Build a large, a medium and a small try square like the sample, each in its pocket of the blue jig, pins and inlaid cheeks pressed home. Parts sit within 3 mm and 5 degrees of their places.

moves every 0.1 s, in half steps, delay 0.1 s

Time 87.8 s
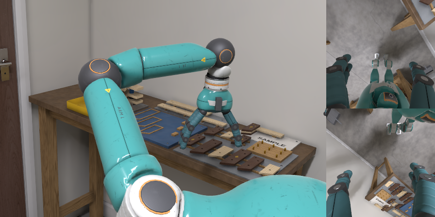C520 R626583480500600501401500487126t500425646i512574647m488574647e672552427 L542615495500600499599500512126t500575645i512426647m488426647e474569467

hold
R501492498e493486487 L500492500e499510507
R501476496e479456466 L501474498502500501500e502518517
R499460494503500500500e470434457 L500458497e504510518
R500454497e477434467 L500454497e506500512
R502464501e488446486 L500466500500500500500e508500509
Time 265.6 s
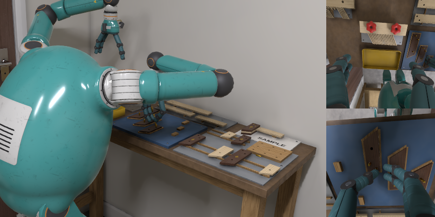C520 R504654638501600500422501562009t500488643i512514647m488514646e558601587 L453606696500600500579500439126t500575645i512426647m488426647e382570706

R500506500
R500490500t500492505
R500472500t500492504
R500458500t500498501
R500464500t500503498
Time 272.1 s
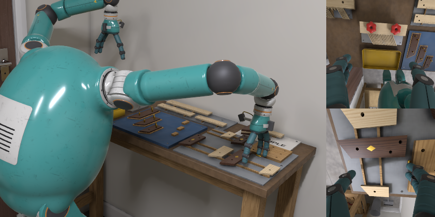C520 R591657570494599492562510578114t500434645i512565647m488565647e550578519 L453606696500600500579500439126t500575645i512426647m488426647e382570706

hold
hold
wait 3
R498502499
R495502496
R495502494
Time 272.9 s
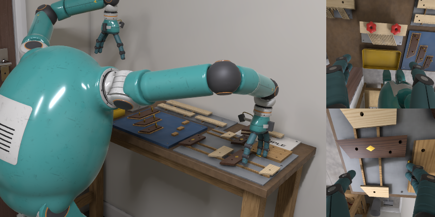C520 R591658570494599492562510578114t500434645i512565647m488565647e549578518 L453606696500600500579500439126t500575645i512426647m488426647e382570706

R495500494
R493500492
R493500489
R491502488i500499500
R491500488
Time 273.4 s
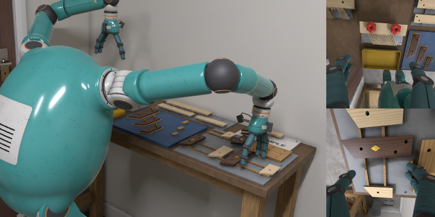C520 R589658567494600492562510578114t500434645i512565647m488565647e548576517 L453606696500600500579500439126t500575645i512426647m488426647e382570706

R491500488
R491500488
R490500490
R492500491e493500489
R495500494
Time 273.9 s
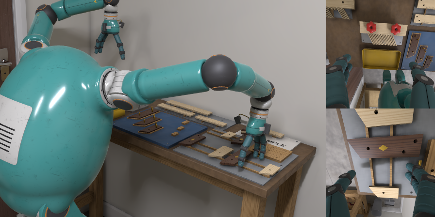C520 R586658564494599492562510578114t500434645i512565647m488565647e545574514 L453606696500600500579500439126t500575645i512426647m488426647e382570706

hold
hold
hold
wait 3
R505496506
R510490513
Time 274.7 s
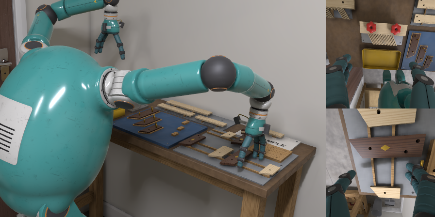C520 R586658564494599492562510578114t500434645i512565647m488565647e545574514 L453606696500600500579500439126t500575645i512426647m488426647e382570706

R515492517
R517498521
R517502521
R514502518
R507504511
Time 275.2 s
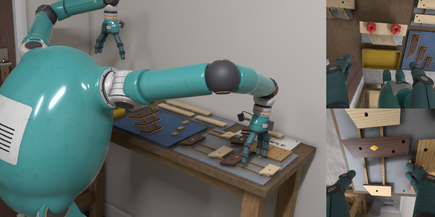C520 R591657569494599492562510578114t500434645i512565647m488565647e549578518 L453606696500600500579500439126t500575645i512426647m488426647e382570706

R503508502
hold
R500504500
R497502498
R494502495
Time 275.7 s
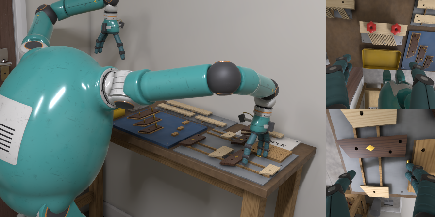C520 R591658570494599492562510578114t500434645i512565647m488565647e550578519 L453606696500600500579500439126t500575645i512426647m488426647e382570706

R493500492
R493500492
R495500494
R495502494
R495502491
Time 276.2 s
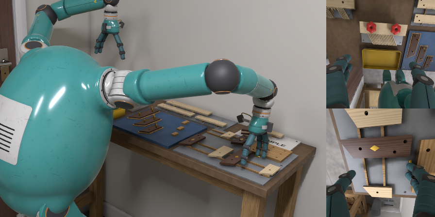C520 R590658568494600492562510578114t500434645i512566646m488565647e548577517 L453606696500600500579500439126t500575645i512426647m488426647e382570706

R495500491
R496496495
R498490499
R505492506
R511498516
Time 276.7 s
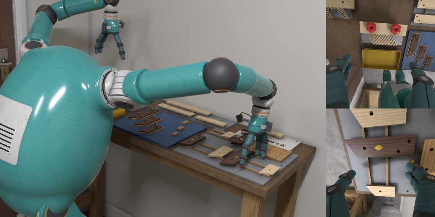C520 R589657567494599492562510578114t500434645i512565647m488565647e547576516 L453606696500600500579500439126t500575645i512426647m488426647e382570706

R512500517
R510500510
R506500505
hold
hold
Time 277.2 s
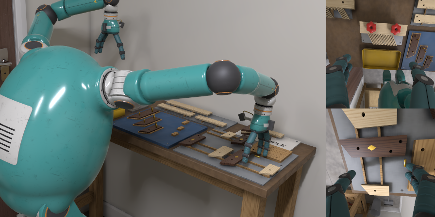C520 R591656570494599492562510578114t500434645i512565647m488565647e549578518 L453606696500600500579500439126t500575645i512426647m488426647e383570706

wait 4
R499504502
R499506502
R500506500
R500506500
hold
R500504500
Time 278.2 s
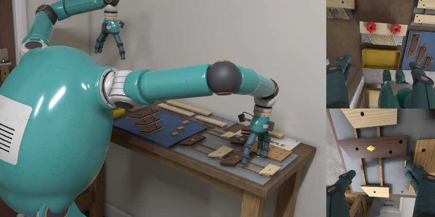C520 R591658570494599492562510578114t500434645i512565647m488565647e550578518 L453606696500600500579500439126t500575645i512426647m488426647e382570706

hold
R498502499
hold
hold
hold
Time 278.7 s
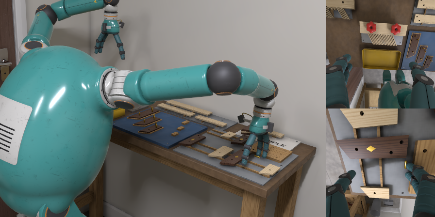C520 R591658570494599492562510578114t500434645i512565647m488565647e550578518 L453606696500600500579500439126t500575645i512426647m488426647e382570706

hold
hold
R498500496
R493502492
R492502491
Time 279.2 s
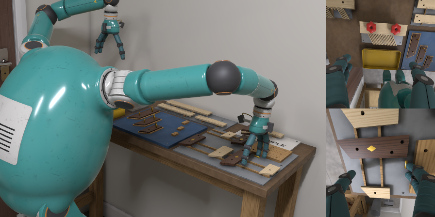C520 R590658569494600492562510578114t500434645i512565646m488565647e549577518 L453606696500600500579500439126t500575645i512426647m488426647e382570706

R493500489
R493502489
R493502489
R491502488
R492500491
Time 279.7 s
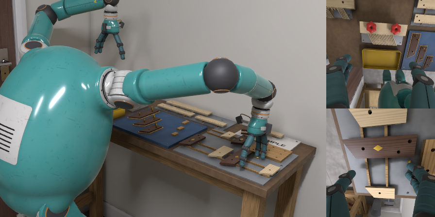C520 R588658566494600493562509578114t500434645i512566646m488565647e547576516 L453606696500600500579500439126t500575645i512426647m488426647e382570706

R495496494
R500490497i500497501
R507490508i500497501
R512496517i500499500
R514500518
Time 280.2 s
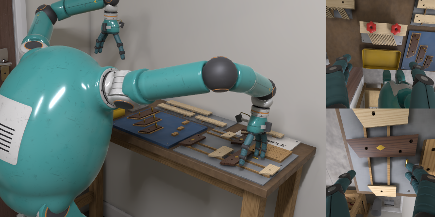C520 R588657566494600492562510578114t500434645i512565647m488565647e546575515 L453606696500600500579500439126t500575645i512426647m488426647e383570706

R510502513i500501500
R505500506
hold
hold
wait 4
R500488500t500504501i500498500m500497500
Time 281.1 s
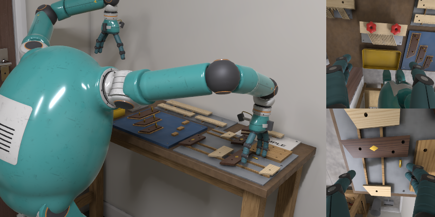C520 R590657569494599492562510578114t500434645i512565647m488565647e549577518 L453606696500600500579500439126t500575645i512426647m488426647e382570706

R502476501t500514503i500490502m500490502
R502478504501500498500t500505500i500495500m500495500
R504490505i500496500m500496500
R504498508501500498500t500497498i500498499m500498499
R505502509t500503499i500494499m500497499
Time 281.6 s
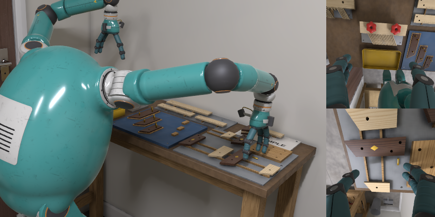C520 R590653569494600493562509578100t500441646i512559647m488559647e548576517 L453606696500600500579500439126t500575645i512426647m488426647e382570706

R505502509504500498500t500508500i500497500m500496500
R504502508i500493500m500492500
R502502507501500498500t500509500m500495500
R504502508501500498500t500508500i500492500m500492500
R504502511502500497500t500507500i500491498m500495500
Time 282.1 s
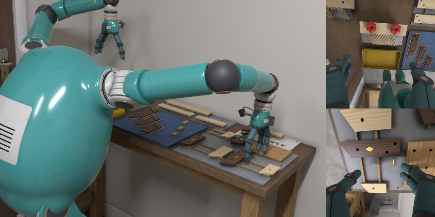C520 R592653572496600495562507578086t500448646i512552647m488551647e549577518 L453606696500600500579500439126t500575645i512426647m488426647e382570706

R504502511t500506498m500492497
R504502508503500500500t500505496i500495498m500494498
R504502508504502498500t500506493i500494493m500492492
R504502508t500505493i500495493
R504502508501500498500t500507491i500492489m500492489
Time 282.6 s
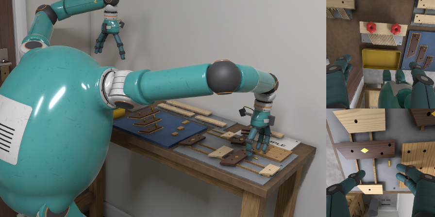C520 R593654574498600497563504578066t500458642i512542644m488541644e549578519 L453606696500600500579500439126t500575645i512426647m488426647e382570706

R504502508502500497500t500504495i500496493m500496493
R504502508t500504495i500492493m500493493
R504502508501500498500t500507495i500496496m500496496
R505504509503500500500t500507495i500492497m500492497
R505502509504500498500t500507497i500492499m500492499
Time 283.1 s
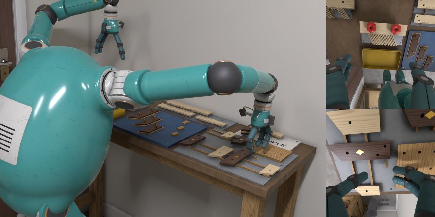C520 R594654577499600499563501578045t500468631i512530631m488531631e550579520 L453606696500600500579500439126t500575645i512426647m488426647e382570706

R504502508t500505500i500492500m500493500
R504502508501500498500t500505501i500495500m500495500
R504504508501500498500t500507501i500495500m500495500
R504508505501500498500t500508500i500495500m500495500
R500514503501500498500t500508500i500495500m500495500
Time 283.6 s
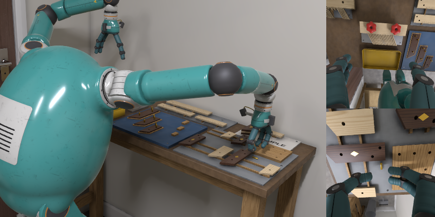C520 R595655579501600501563499578027t500477630i512521631m488522631e551579520 L453606696500600500579500439126t500575645i512426647m488426647e382570706

R500512500t500502499i500495500m500495500
R500508500t500501500i500496500m500496500
Rt500501500m500497500
Rt500501499i500497499m500498499
Rt500507496i500493497m500493497
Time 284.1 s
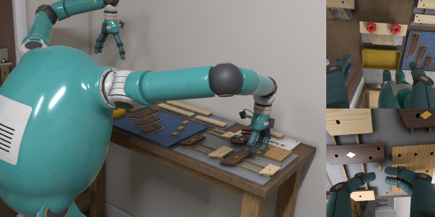C520 R595657580501600502563498578017t500482630i512516631m488516631e551580521 L453606696500600500579500439126t500575645i512426647m488426647e382570706

Rt500501499i500498499m500498499
Rt500506497i500496498m500495498
Rt500498502i500503502m500503502
hold
hold
R500510500
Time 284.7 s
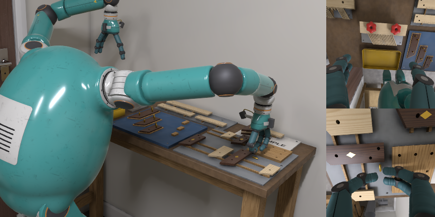C520 R595657580501600502563498578010t500485629i512513630m488513630e551580521 L453606696500600500579500439126t500575645i512426647m488426647e382570706

R498518499500498500500i500501500
R498522499
R499520502500498500500
R499516502500498500500
R500512500
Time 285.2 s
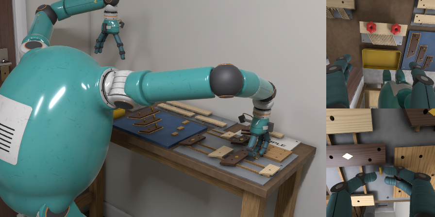C520 R595662580501600502562498579014t500484629i512515631m488515631e552581521 L453606696500600500579500439126t500575645i512426647m488426647e382570706

R500508500
R500506500
hold
hold
R501504498t500505500i500496500m500496500
Ri500495500m500495500
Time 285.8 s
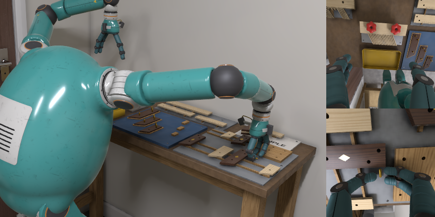C520 R595663580502600502562498579013t500484630i512514630m488515631e552581521 L453606696500600500579500439126t500575645i512426647m488426647e382570706

Rt500505500m500495500
Rt500504500i500495500m500495500
Rt500503500i500495500m500495500
Rt500504500i500495500m500495500
Rt500504500i500495500m500495500
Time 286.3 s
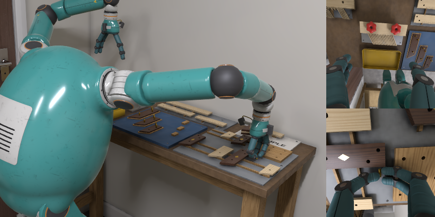C520 R595663580502600502562497579001t500490630i512509631m488509631e552581521 L453606696500600500579500439126t500575645i512426647m488426647e382570706

Rt500499500i500499500m500499500
Rt500501499i500498499m500498499
R498504499t500502498i500497498m500497498
Ri500497499
Rt500503499m500498499
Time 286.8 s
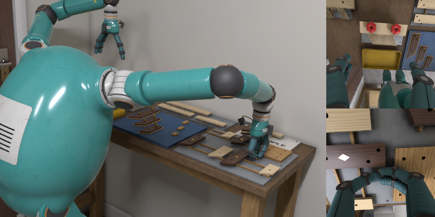C520 R595664580502600502562498579000t500493629i512505629m488504630e552581521 L453606696500600500579500439126t500575645i512426647m488426647e383570706

hold
R500500500t500501500i500500501m500500501
R500494500
R500486500m500499500
R500482500t500502499i500498499m500498499
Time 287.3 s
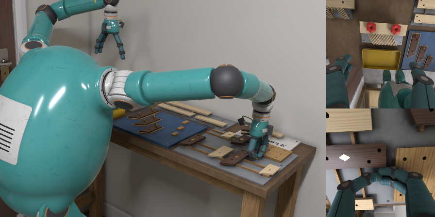C520 R595663580501600502562498579000t500494629i512504630m488504630e552581521 L453606696500600500579500439126t500575645i512426647m488426647e382570706

R500480500
R499474502m500498499
R494470505500502500500t500502499
R465474519500512500500
R435478535500524500500
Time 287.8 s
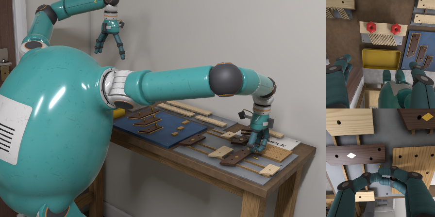C520 R594657580501600502562498578000t500494629i512504630m488503630e551579520 L453606696500600500579500439126t500575645i512426647m488426647e382570706

R419482543500530500500t500501500i500499500m500499500
R412488548502534501500
R408492550500534503500
R408492550499534502500
R409490549500536500500
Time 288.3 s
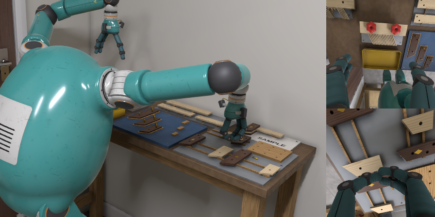C520 R570652593501600501583498556000t500494629i512504631m488504631e552579522 L453606696500600500579500439126t500575645i512426647m488426647e383570706

R409490549502536501500
R409490549500534503500e524518541
R409492549500534503500e526520551
R415492548500534500500e528522559
R421496543500530500500
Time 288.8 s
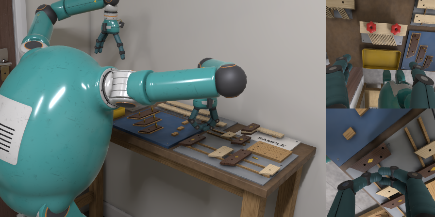C520 R547650605501600502596499530000t500494629i512504631m488504631e557583530 L453605696500600500579500439126t500575645i512426647m488426647e383570706

R441508530502522501500
R465520519500514503500
R484518508499508502500
R496512502
hold
